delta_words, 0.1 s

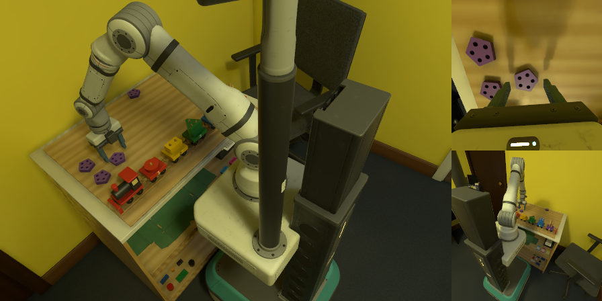R -474 809 749, 0 100 0, 59 0 81, 70. Base. Camera 1620, -6 74 67, 100 9 0

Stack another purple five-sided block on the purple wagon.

R down 5 B500500500
